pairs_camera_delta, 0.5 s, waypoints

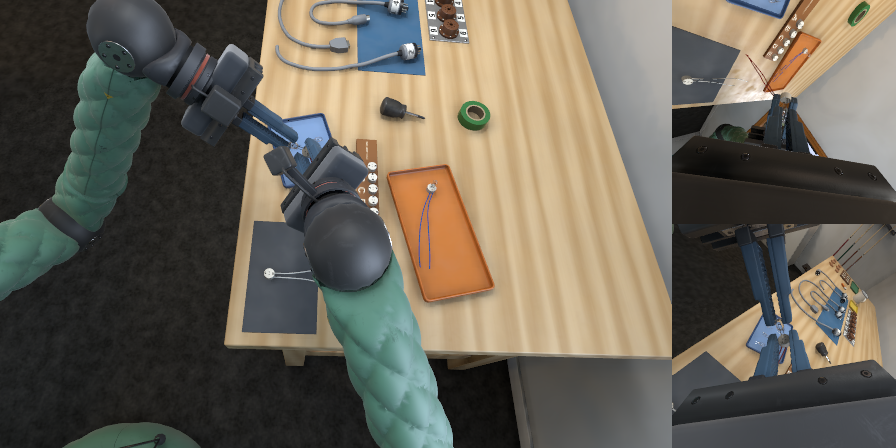R -40 -99 567, -25 -59 77, 60 -72 -36, 16. L -69 -116 547, 75 45 48, 64 -68 -36, 7. Camera 643, 9 -42 -90

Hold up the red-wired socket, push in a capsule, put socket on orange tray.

R: position x=+0 y=+0 z=+0 grip=-16 | L: position x=+3 y=+1 z=+4 rotation rx=-0.6 ry=+0.1 rz=-1.0 grip=-7
